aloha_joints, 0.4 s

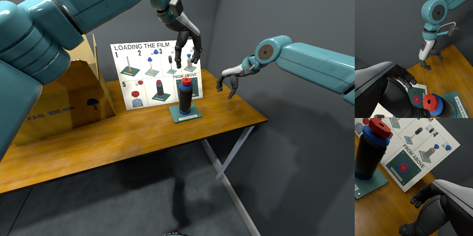R joints 112 30 -92 66 93 -58 4, 698 -152 102, 0 0 -100, 84 54 0, 50, tips 15 14 125, 21 79 125, 4 80 126. L joints 124 14 -84 59 99 -73 4, 644 26 246, 0 0 -100, -72 69 0, 59, tips 15 -9 124, 21 -84 125, 4 -84 125. Torso joints 188. Base. Camera 203 9 394, 71 8 -69, 12 -99 0
[2.172, 0.238, -1.461, 1.024, 1.730, -1.274, 0.078, 0.62, 0.015, -0.009, 0.124, 0.021, -0.084, 0.125, 0.004, -0.084, 0.125, 1.951, 0.515, -1.603, 1.152, 1.625, -1.008, 0.075, 0.52, 0.015, 0.014, 0.125, 0.021, 0.079, 0.125, 0.004, 0.080, 0.126, 0.188, 0.000, 0.000, 0.000]

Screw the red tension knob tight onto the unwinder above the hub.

[2.178, 0.238, -1.456, 1.021, 1.733, -1.283, 0.078, 0.62, 0.015, -0.010, 0.125, 0.021, -0.084, 0.125, 0.004, -0.084, 0.125, 1.951, 0.516, -1.603, 1.153, 1.625, -1.008, 0.075, 0.52, 0.015, 0.013, 0.124, 0.021, 0.080, 0.125, 0.004, 0.080, 0.125, 0.188, 0.000, 0.000, 0.000]
